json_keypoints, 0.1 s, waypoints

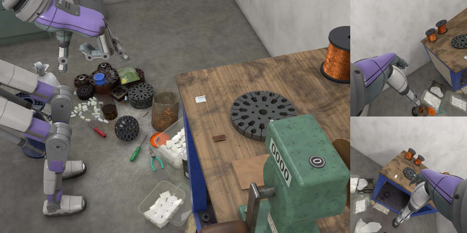R 358 -429 207, 0 0 -100, 100 0 0, 72, tips 15 -12 123, 16 105 124, 6 44 79, -10 40 71. L 481 -61 297, 0 0 -100, -100 0 0, 96, tips 15 12 123, 21 -106 124, 4 -106 125, -13 -107 122. Camera 442 -985 589, 7 70 -71, 98 -18 -8
{"right": {"points": [358.1, -429.3, 326.9, 312.4, -429.3, 206.9, 403.9, -429.3, 206.9], "thumb": [15.1, -12.2, 123.0], "index": [15.6, 105.0, 124.0], "middle": [5.9, 43.7, 79.1], "ring": [-10.2, 39.8, 71.2]}, "left": {"points": [481.1, -60.9, 416.9, 423.1, -61.1, 296.9, 539.1, -60.9, 296.8], "thumb": [15.1, 12.0, 123.1], "index": [21.1, -105.7, 124.2], "middle": [4.0, -106.2, 125.3], "ring": [-12.5, -106.9, 121.6]}}

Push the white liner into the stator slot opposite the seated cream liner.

{"right": {"points": [358.1, -429.4, 326.8, 312.5, -429.3, 206.9, 403.6, -429.4, 206.8], "thumb": [14.9, -12.0, 123.1], "index": [15.7, 105.6, 124.2], "middle": [5.9, 43.7, 74.1], "ring": [-10.2, 39.8, 66.2]}, "left": {"points": [481.1, -60.9, 416.9, 423.1, -61.1, 297.0, 539.1, -60.8, 296.9]}}
